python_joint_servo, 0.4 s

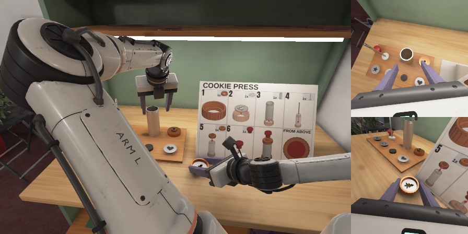R joints 93 -16 -105 84 -141 48 -102, 450 312 21, 52 62 -58, 77 -64 0, 63. L joints -22 134 12 86 113 -58 44, 552 512 168, 41 25 -88, 52 -86 0, 80. Torso joints 276. Base. Camera -8 272 492, 83 24 -51, 27 -96 -1
right.servo_j([1.619, -0.277, -1.828, 1.470, -2.459, 0.843, -1.783])
right.gripper.move(0.063)
left.servo_j([-0.378, 2.340, 0.206, 1.500, 1.967, -1.007, 0.762])
left.gripper.move(0.080)
torso.move(0.276)
base.move(0.000, 0.000, 0.000)

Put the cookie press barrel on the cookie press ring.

right.servo_j([1.618, -0.276, -1.828, 1.470, -2.459, 0.841, -1.784])
right.gripper.move(0.053)
left.servo_j([-0.456, 2.342, 0.232, 1.406, 1.980, -1.000, 0.720])
